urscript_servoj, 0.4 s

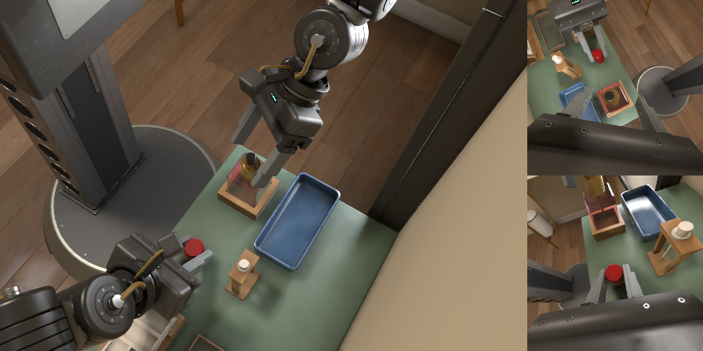R joints 42 63 -50 126 -56 7 -122, 402 -209 881, 8 74 -66, 99 -10 0, 28. L joints 84 12 -77 108 -70 7 -123, 409 -72 961, -19 -52 -83, -78 59 -19, 76. Torso joints 694. Camera 592 -389 1597, -21 42 -88, 85 53 5
servoj([0.7369, 1.1033, -0.8673, 2.2035, -0.9838, 0.1161, -2.1221]) # right
rq_move(190) # right
servoj([1.4713, 0.2039, -1.3462, 1.8799, -1.2227, 0.1160, -2.1537]) # left
rq_move(79) # left
set_torso([0.694])

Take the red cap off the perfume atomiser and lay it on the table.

servoj([0.7585, 1.1098, -0.9039, 2.2032, -0.9660, 0.1149, -2.1219]) # right
rq_move(216) # right
servoj([1.6228, 0.1104, -1.4928, 1.8014, -1.2191, 0.2197, -2.3829]) # left
